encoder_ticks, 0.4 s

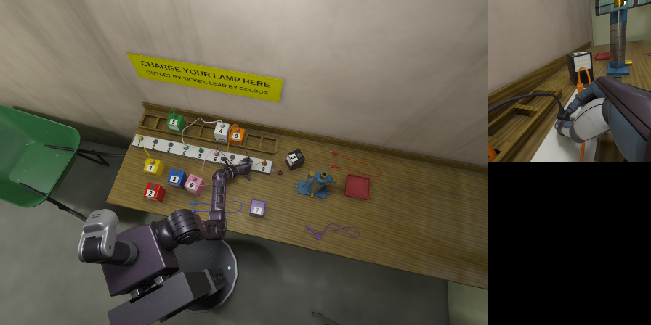R joints -6 12 28 87 -52 -60 137, 331 -549 54, 55 -59 -59, -63 -76 16, 3, tips 16 29 104, 13 50 105, 6 38 55, -8 36 49, -18 35 44. Torso joints 812. Base. Camera -154 -293 1387, 34 -16 -93, -46 -89 -1
1980,2185,2371,3042,1454,1369,3609,3,16,29,104,13,50,105,6,38,55,-8,36,49,-18,35,44,812,0,0,2048

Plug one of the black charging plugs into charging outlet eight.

1981,2184,2371,3040,1455,1369,3608,19,12,18,104,13,61,105,5,37,62,-8,33,55,-17,33,49,813,0,0,2048
